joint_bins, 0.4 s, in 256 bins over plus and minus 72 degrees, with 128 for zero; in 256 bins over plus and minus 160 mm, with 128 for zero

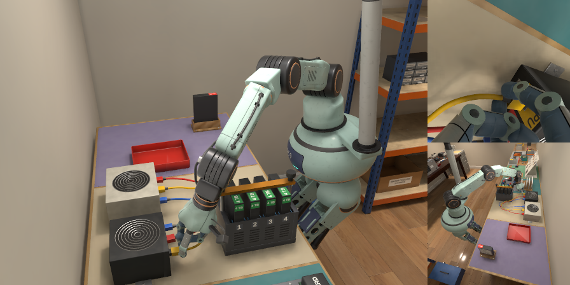R joints -45 58 51 -27 54 61, 536 468 56, 33 -4 -94, 94 -4 33, 19, tips 0 28 102, 11 5 148, -9 6 148. Torso joints 239. Base. Camera 603 1166 757, -18 -85 -49, -98 21 -2

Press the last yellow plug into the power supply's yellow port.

128 129 125 129 130 127 5 128 128 128 124 126 126 126 127 126 128 128 128 128
